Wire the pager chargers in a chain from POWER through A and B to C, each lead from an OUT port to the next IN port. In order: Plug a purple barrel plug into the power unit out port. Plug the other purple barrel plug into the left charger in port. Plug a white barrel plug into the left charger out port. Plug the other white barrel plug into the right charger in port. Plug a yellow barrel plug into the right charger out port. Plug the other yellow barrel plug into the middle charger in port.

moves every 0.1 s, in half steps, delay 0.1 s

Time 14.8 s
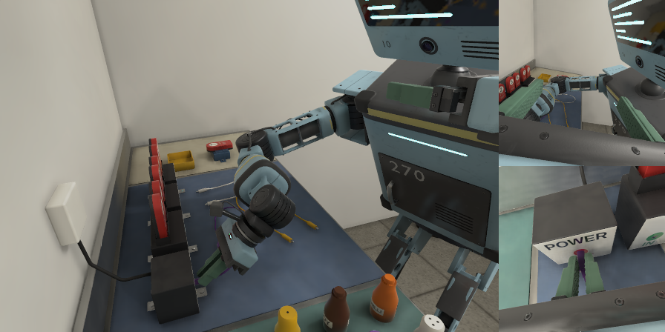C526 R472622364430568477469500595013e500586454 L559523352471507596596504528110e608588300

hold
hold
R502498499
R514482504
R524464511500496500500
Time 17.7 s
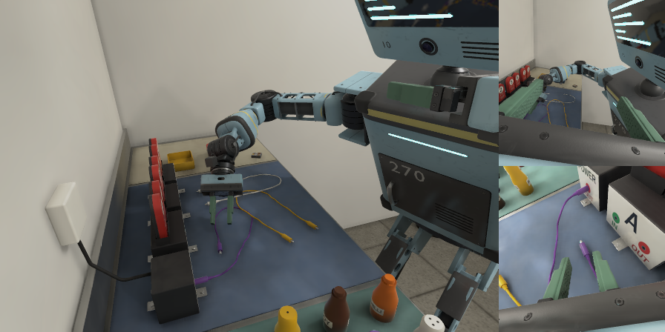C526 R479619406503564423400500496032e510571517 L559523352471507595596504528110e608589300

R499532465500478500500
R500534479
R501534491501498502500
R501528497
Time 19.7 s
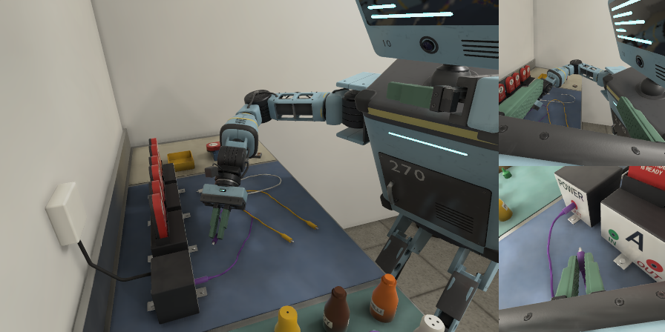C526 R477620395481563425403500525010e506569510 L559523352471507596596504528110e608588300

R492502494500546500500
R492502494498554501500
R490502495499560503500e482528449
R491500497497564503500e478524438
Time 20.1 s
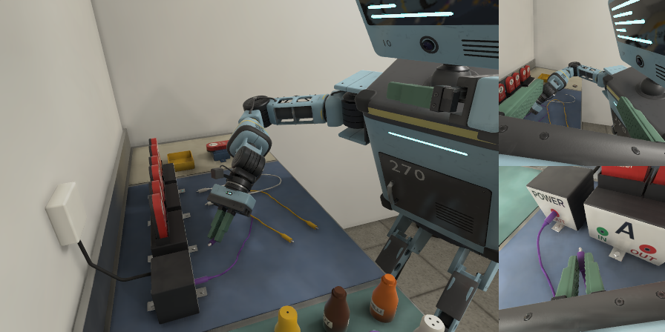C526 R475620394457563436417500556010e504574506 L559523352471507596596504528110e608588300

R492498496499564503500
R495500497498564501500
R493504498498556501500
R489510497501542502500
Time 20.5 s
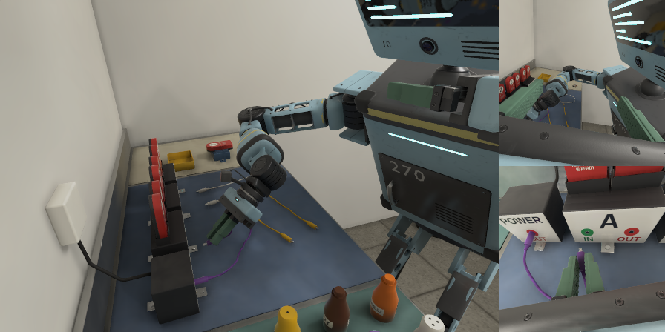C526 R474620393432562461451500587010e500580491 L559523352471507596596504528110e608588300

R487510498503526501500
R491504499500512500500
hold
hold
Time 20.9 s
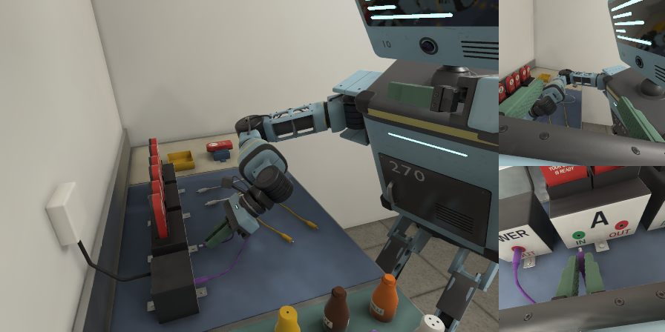C526 R471622392425562477471500596010e499583482 L559523352471507596596504528110e608588300

R501502502
hold
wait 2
R500502500
hold
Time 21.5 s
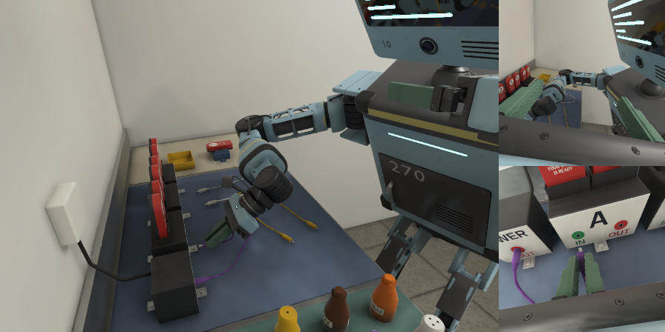C526 R471622393425562477471500596010e499583482 L559523352471507596596504528110e608588300

hold
hold
R486498496501498497500e497488499
R472498492503498495500
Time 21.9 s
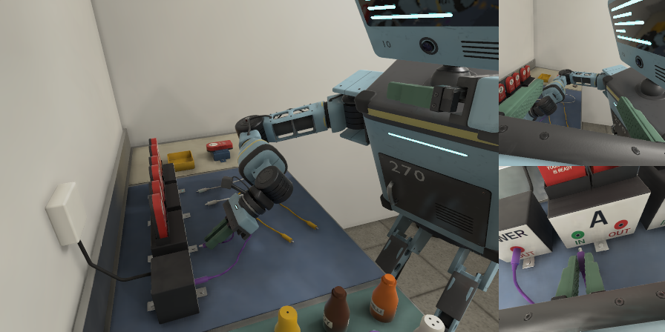C526 R471622392425562477470500596010e499583482 L559523352471507596596504528110e608588300

R468498493
R475500493
R477498493
R479498492
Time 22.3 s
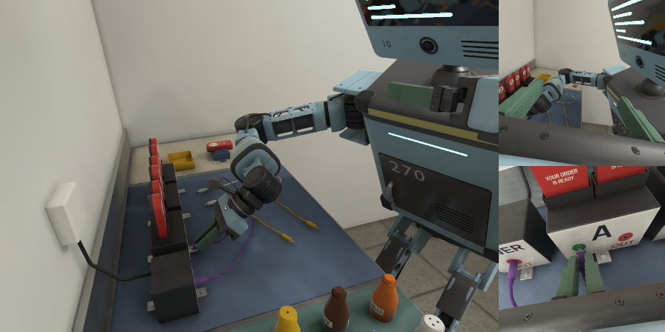C526 R465622391427564477469500595010e498581481 L559523352471507596596504528110e608588300

R475498493
R473498494
R475500495
R480500496
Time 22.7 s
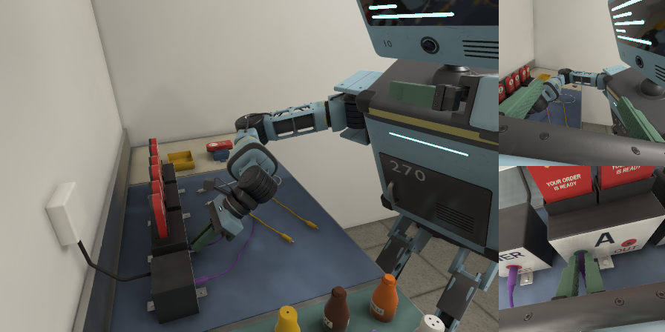C526 R463622390428565477469500595010e498581480 L560523352471507595596504528110e608588300

hold
hold
R491500499499500503500
R501502502500500500500
R503502503
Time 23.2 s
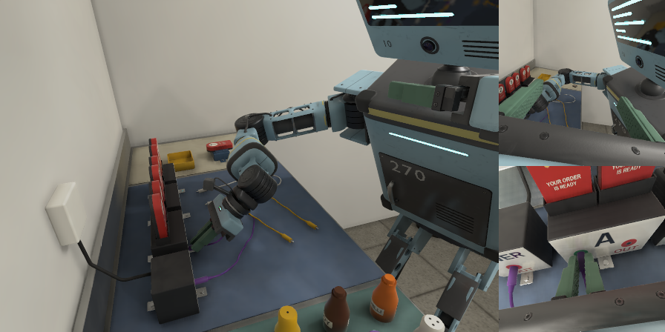C526 R463622390428565477469500595010e498581480 L560523352471507595596504529110e608588300

hold
R503502501
hold
R503502501500500500522
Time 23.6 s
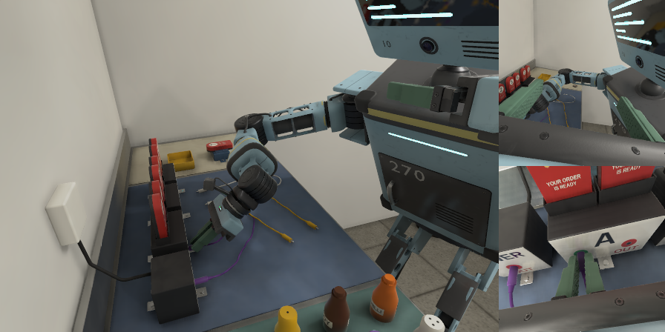C526 R463622390428565477469500595010e498581480 L559523352471507595596504529110e608588300

hold
R503500501
hold
R503498501
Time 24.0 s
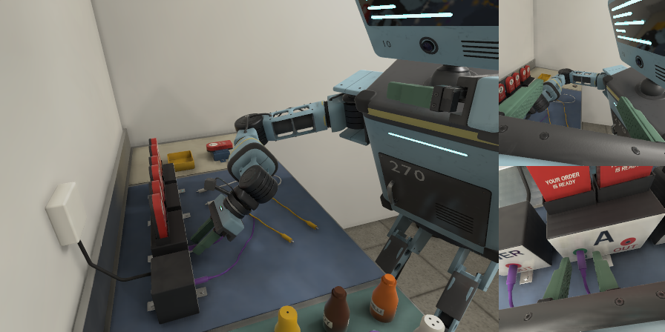C526 R464622390428565477469500595032e498581481 L559523352471507596596504528110e608588300

R511484503
R519470509
R528462529
R529464554e504476551
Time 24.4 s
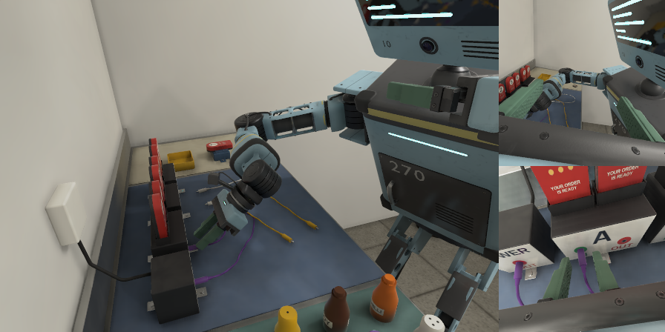C526 R467618392428565477469500595032e498580482 L559523352471507596596504528110e608588300

R522478577499496498500e513476580
R514498592e524484602
R508508600500496500500e535486604
R508508598500496500500
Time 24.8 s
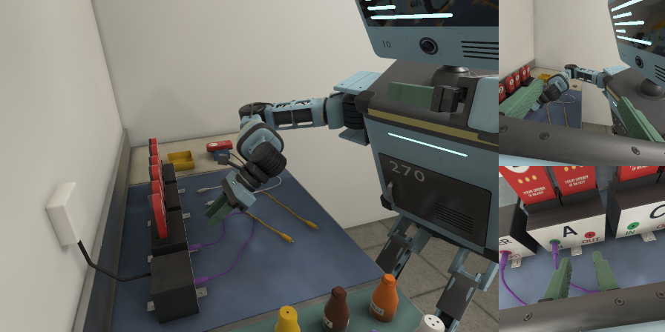C526 R471615409428565475467500594032e501576497 L559523352471507596596504528110e608589300

R508508600500496500500
R509506602502496499500
R508506600502494499500
R508506598499494498500
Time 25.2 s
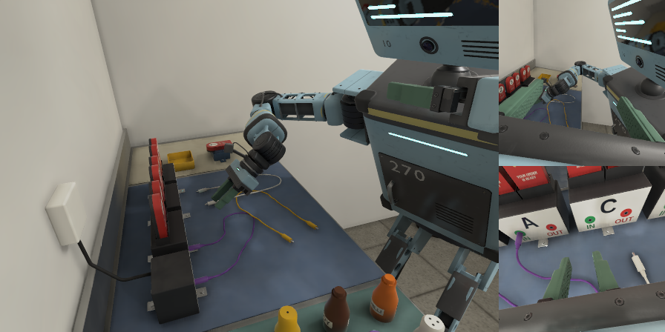C526 R473616430429565473464499593032e512572520 L559523352471507596596504529110e608588300

R507506594
R509506587500498500500
R506504567500498500500
R504504545
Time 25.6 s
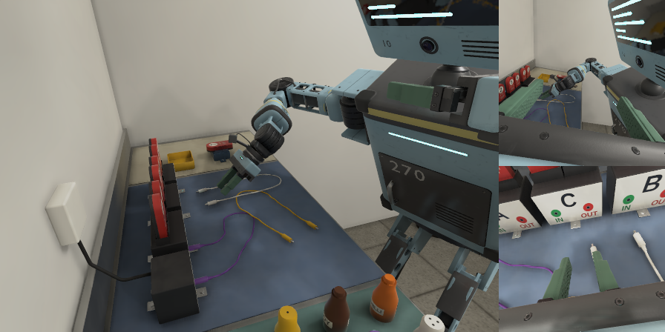C526 R474617450430565471461500592032e529564538 L559523352471507596596504528110e608588300

R500502521500498500500
R500502506
hold
hold
hold
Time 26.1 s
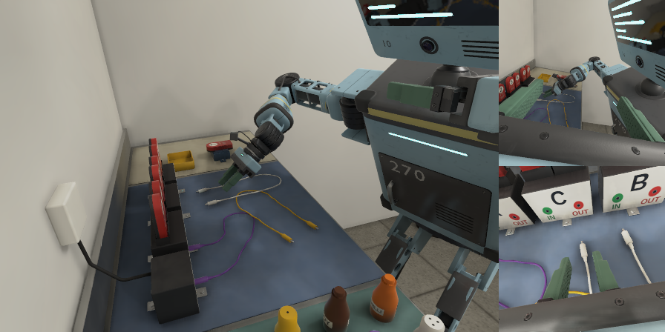C526 R474618454430565470460500592032e535561542 L559523352471507596596504528110e608588300

hold
R500498500
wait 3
R487510493
R473522488500498500500
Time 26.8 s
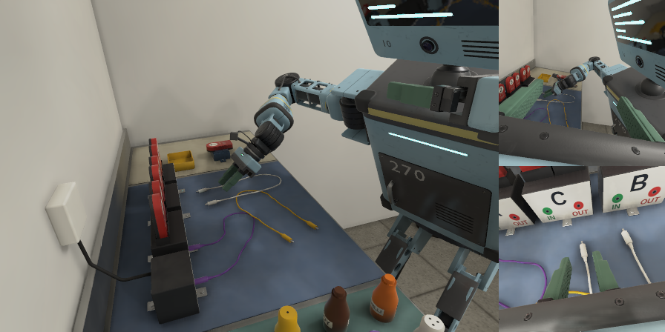C526 R474617454430565470460500592032e535561542 L559523352471507596596504528110e608588300

R464536484502496499500
R462540485502496499500
R473538488
R487532493
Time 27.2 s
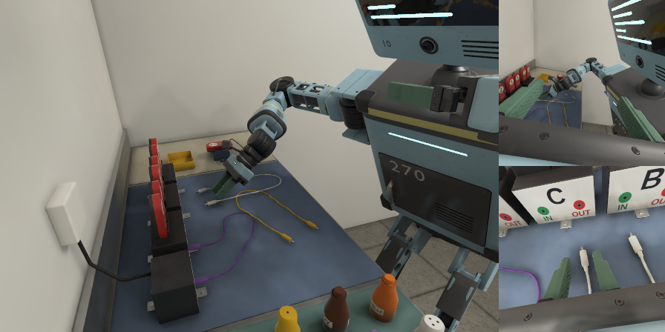C526 R468624451431566469458500591032e529564538 L559523352471507595596504529110e608588300

R495526497
R497520499
R500512500500498500500
hold
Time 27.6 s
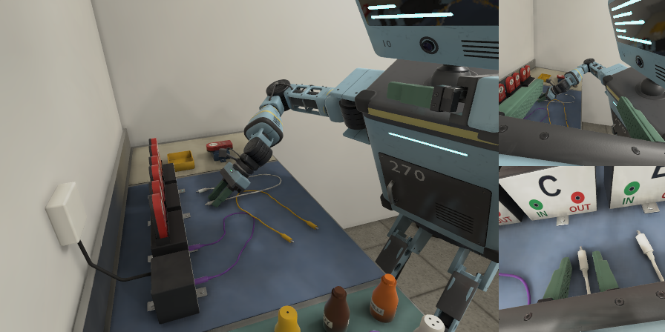C526 R466630450431565469458500591032e527566536 L559523352471507595596504528110e608588300

hold
R500504500500500500468
R499498498
R499484496
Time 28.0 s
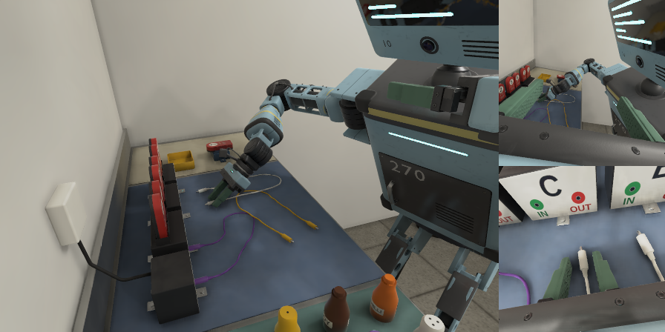C526 R466630449431565467457500590030e527566536 L560523352471507595596504528110e608588300

R499466490500502500500
R504458465500504500500
R508460439500506500500
R510476417501508502500
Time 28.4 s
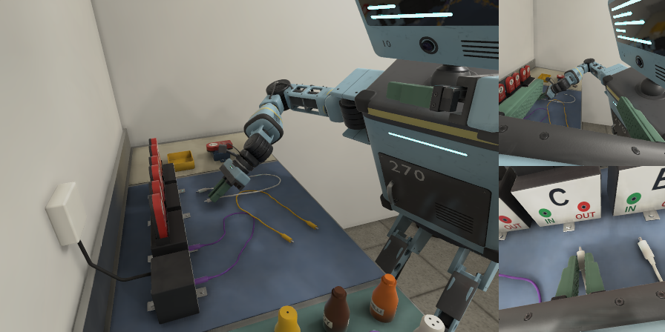C526 R466624446431565468459500591010e526566535 L559523352471507596596504528110e608588300

R511492408501510502500e429532420
R511500402499510503500e428534405
R510500405499510503500e436528403
R507504410498510501500e447528404
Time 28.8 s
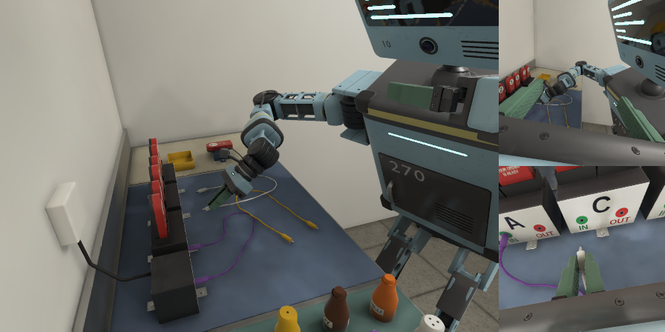C526 R468621428428564473465500594010e512573519 L559523352471507596596504528110e608588300

R498504419501508502500
R486504443
R482504468500502500500
R486502488
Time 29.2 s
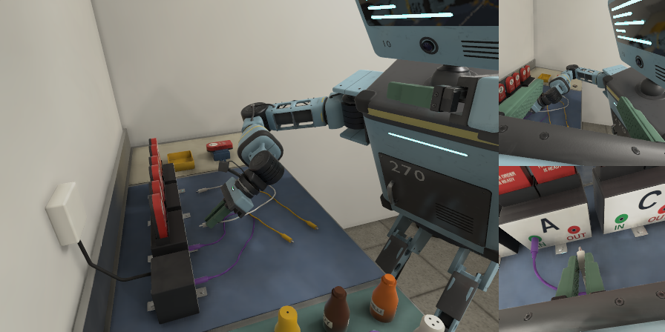C526 R468622411426564477470499595010e503578501 L559523352471507596596504528110e608588300

hold
hold
hold
R487500498
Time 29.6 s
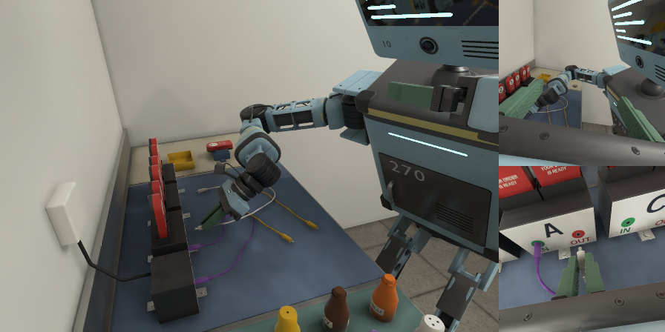C526 R466622409426564477470500596010e502579499 L559523352471507596596504528110e608588300

R471500494500498500500
R468498491
R475498493
R479500494
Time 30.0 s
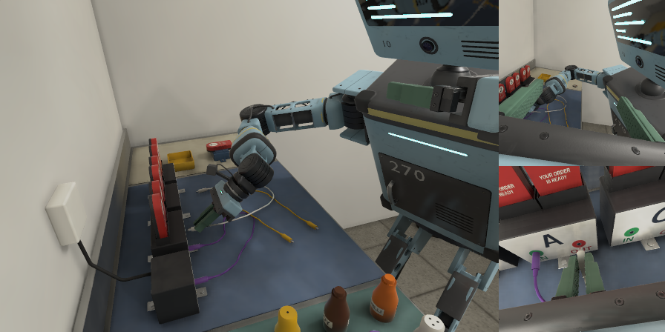C526 R461622408427564477470500595010e502578499 L559523352471507595596504529110e608588300

R479500494
R475500493
R472500492
hold
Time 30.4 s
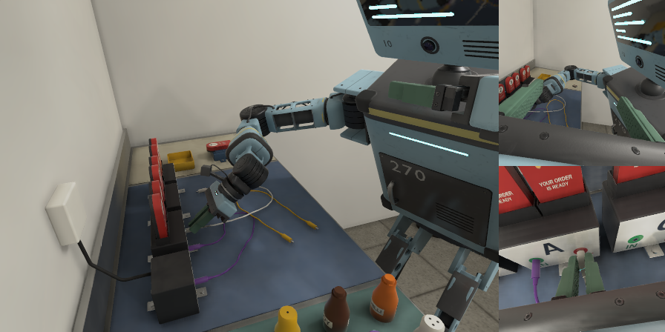C526 R458622407427565477469500595010e501579497 L560523352471507596596504528110e608588300

R480498496
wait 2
R491498499499500503500
R500498500500500500500
R503500501
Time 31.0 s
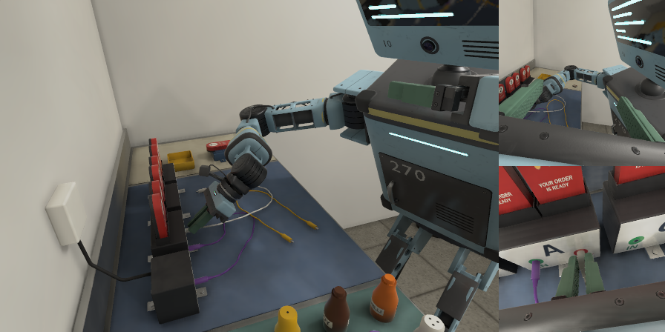C526 R458622407428565477469500595010e501579497 L560523352471507595596504529110e608588300

hold
R502500499
hold
R502500499500500500522
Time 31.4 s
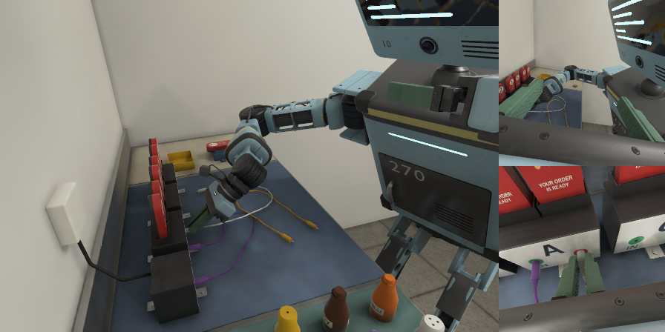C526 R458622407428565477469500595010e501579497 L559523352471507595596504529110e608588300

hold
hold
hold
R503496501
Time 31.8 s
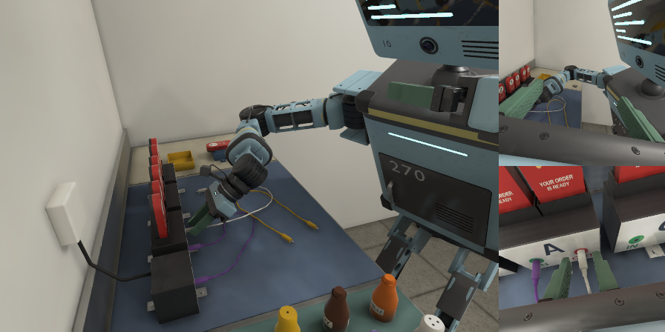C526 R458622407428565477469500595032e501579497 L559523352471507596596504528110e608588300

R512482505
R523468512
R528462535500498500500e510474539
R527466561
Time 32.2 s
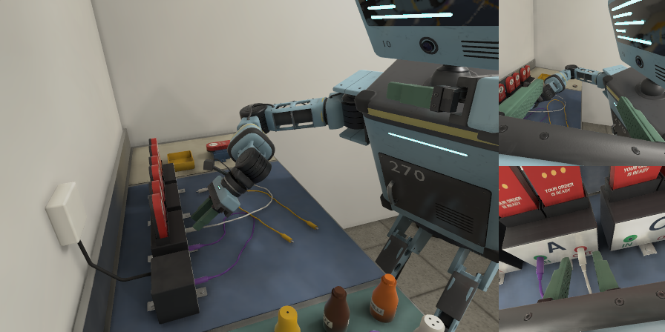C526 R462617409428565476469500595032e502577499 L559523352471507596596504528110e608588300

R519484586500496500500
R508500600500494500500
R504508606500494500500
R504506606500494500500
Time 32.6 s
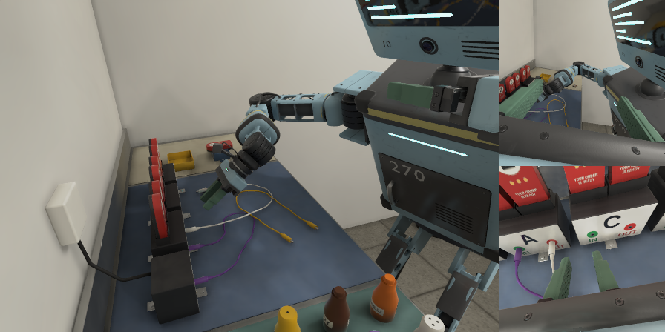C526 R465615428428565474466500594032e509572516 L559523352471507596596504528110e608588300

R504508606500494500500
R504508606500494500500
R504508606500494500500
R504506606500494500500
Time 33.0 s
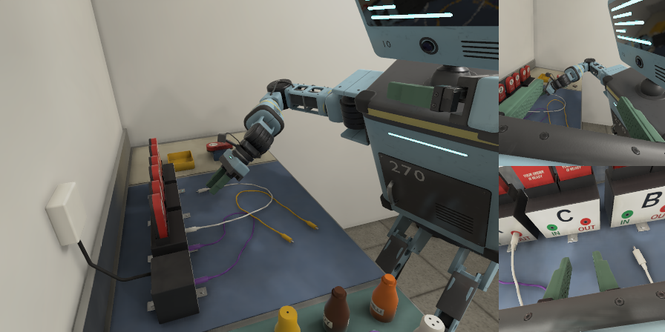C526 R466616450429564471461500592032e527565536 L559523352471507596596504528110e608588300

R505506601498494501500e592464553
R505506597
R503504575500496500500
R503504549
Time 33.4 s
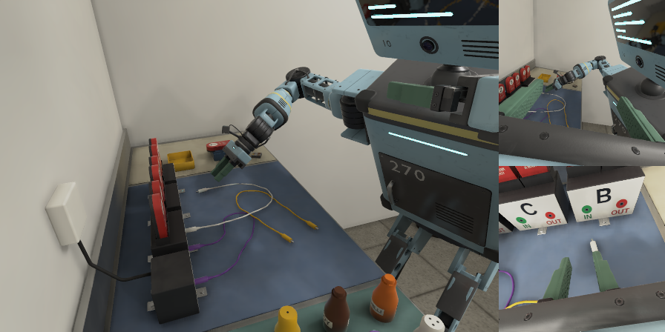C526 R466617471430564468458500591032e546557547 L560523352471507596596504528110e608588300

R501502523
hold
hold
hold
R483510493500498500500
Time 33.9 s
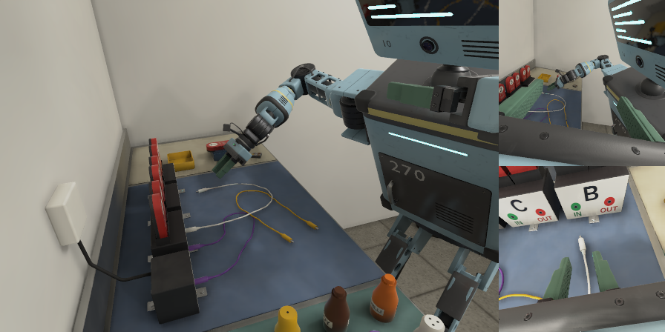C526 R467618475431564467457500590032e551554549 L559523352471507596596504528110e608588300

R467520483500496500500
R453530477500496500500
R450534474500496500500
R460536481500496500500
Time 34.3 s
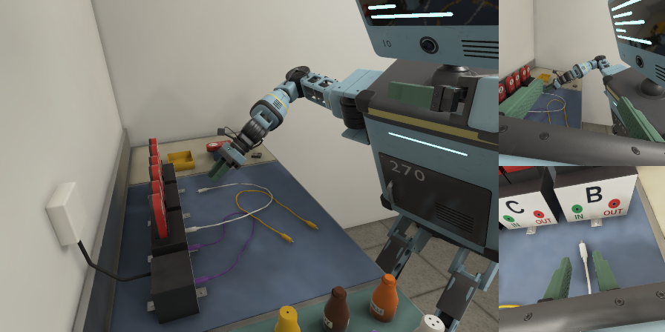C526 R460622472431564466456500590032e545557547 L559523352471507595596504529110e608588300

R477536488
R492530496
R497522499
hold
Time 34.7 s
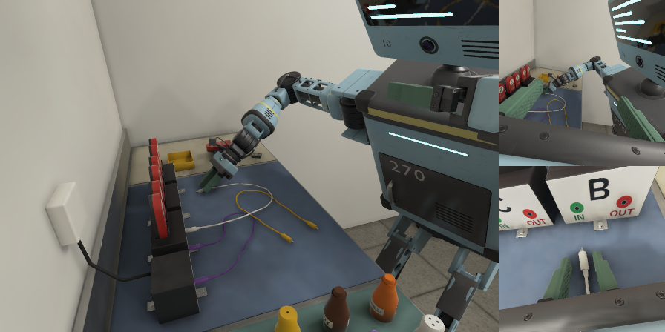C526 R455629469432564464454500589032e537561543 L559523352471507595596504529110e608588300

R500506500
hold
hold
R500504500502500499468
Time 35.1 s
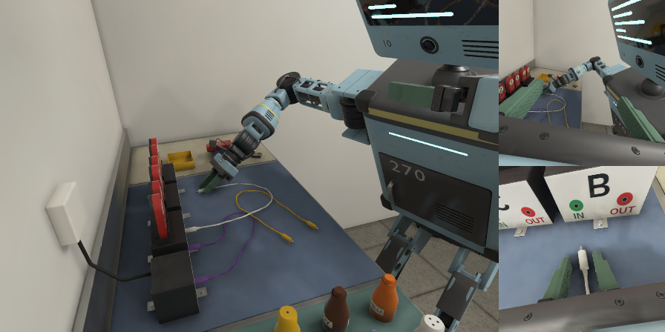C526 R455630469431563464454500589032e537561543 L560523352471507596596504528110e608588300

R500498500500500500500
R497482503500502500500
R496466499500504500500
R489460491501516502500
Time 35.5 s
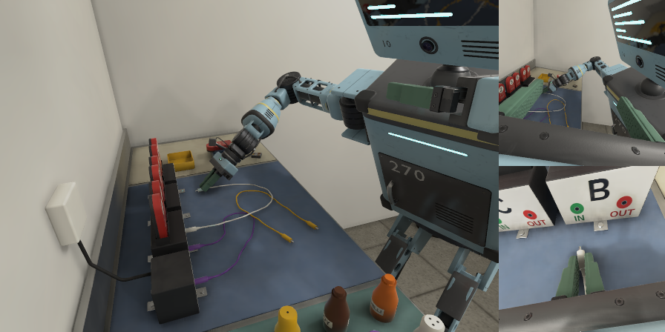C526 R454627469431563465455501589010e538561543 L559523352471507595596504528110e608588300

R481464485499526504500
R474480483499524503500
R473496488499516503500
R482502495
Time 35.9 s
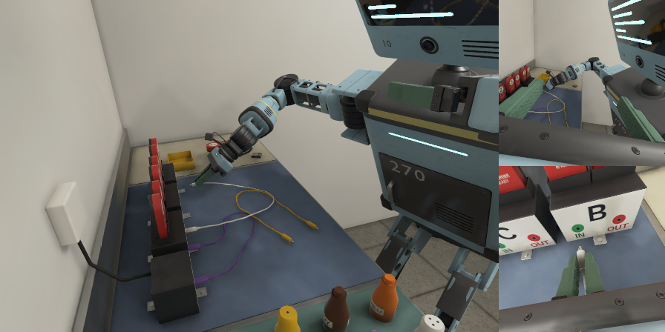C526 R450622467426562475469500595010e534562541 L559523352471507596596504528110e608588300

R494502500
hold
hold
R486500494
